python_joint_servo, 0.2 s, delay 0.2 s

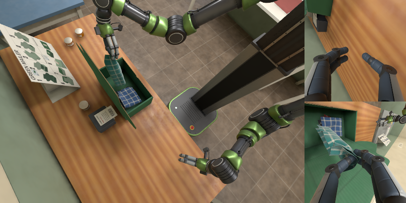R joints 38 38 79 16 -109 -120, 599 -465 335, 20 73 -65, -16 68 72, 0, tips 0 -6 147, 12 5 148, -12 6 148. L joints 1 9 93 2 -101 -56, 579 148 132, 38 -55 -74, -43 61 -67, 33, tips 0 25 145, 12 -25 147, -12 -25 147. Torso joints 715. Base. Camera 765 -51 934, -28 -19 -94, -79 60 12
right.servo_j([0.662, 0.670, 1.385, 0.277, -1.911, -2.101])
right.gripper.move(0.000)
right.move_thumb(0.000, -0.006, 0.147)
right.move_index(0.012, 0.005, 0.148)
right.move_middle(-0.012, 0.006, 0.148)
left.servo_j([0.018, 0.164, 1.615, 0.029, -1.758, -0.972])
left.gripper.move(0.033)
left.move_thumb(0.000, 0.025, 0.145)
left.move_index(0.012, -0.025, 0.147)
left.move_middle(-0.012, -0.025, 0.147)
torso.move(0.715)
base.move(0.000, 0.000, 0.000)

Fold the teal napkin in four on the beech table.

right.servo_j([0.662, 0.666, 1.394, 0.274, -1.909, -2.102])
right.move_thumb(0.000, 0.007, 0.141)
right.move_index(0.012, -0.005, 0.143)
right.move_middle(-0.012, -0.004, 0.144)
left.move_index(0.012, -0.024, 0.147)
left.move_middle(-0.012, -0.024, 0.147)
